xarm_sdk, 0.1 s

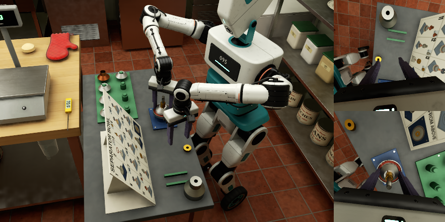R 407 -82 954, 0 0 -100, 63 -77 0, 66. L 481 161 1021, 0 0 -100, 100 -5 0, 68. Base. Camera 967 785 1953, -40 -59 -70, -85 53 4
right.set_servo_cartesian([407.1, -82.4, 953.8, -179.8, 0.1, 39.4])
right.set_gripper_position(440)
left.set_servo_cartesian([481.4, 161.3, 1021.3, 179.8, -0.2, 86.9])
left.set_gripper_position(455)
base.move(0.0, 0.0, 0.0)

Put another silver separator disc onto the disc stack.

right.set_servo_cartesian([407.2, -82.5, 953.0, -179.8, 0.0, 39.9])
right.set_gripper_position(559)
left.set_servo_cartesian([481.8, 161.0, 1021.3, 179.8, -0.2, 86.9])
base.move(-0.1, 0.0, 0.0)
